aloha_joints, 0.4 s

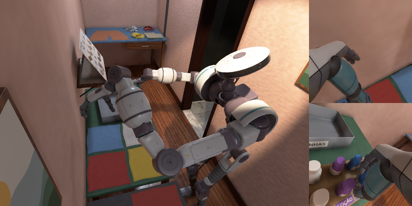R joints -17 54 41 108 38 -68 44, 441 -770 67, 0 0 -100, 67 -74 0, 43, tips 21 26 154, 30 90 155, 6 90 154. L joints 101 9 -53 89 41 -108 56, 784 -102 446, 0 0 -100, -100 0 0, 119, tips 22 14 152, 30 -130 154, 6 -130 154. Torso joints 497. Base. Camera 758 682 1110, -26 -74 -62, -96 28 7
[1.757, 0.162, -0.920, 1.559, 0.707, -1.884, 0.972, 1.00, 0.022, 0.014, 0.152, 0.030, -0.130, 0.154, 0.006, -0.130, 0.154, -0.301, 0.946, 0.720, 1.878, 0.666, -1.189, 0.774, 0.36, 0.021, 0.026, 0.154, 0.030, 0.090, 0.155, 0.006, 0.090, 0.154, 0.497, 0.000, 0.000, 0.000]

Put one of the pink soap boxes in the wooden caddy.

[1.758, 0.162, -0.920, 1.559, 0.707, -1.884, 0.972, 1.00, 0.022, 0.014, 0.152, 0.030, -0.130, 0.154, 0.006, -0.130, 0.154, -0.318, 0.975, 0.817, 1.923, 0.725, -1.279, 0.757, 0.36, 0.021, 0.026, 0.154, 0.030, 0.090, 0.155, 0.006, 0.090, 0.155, 0.496, 0.000, 0.000, 0.000]
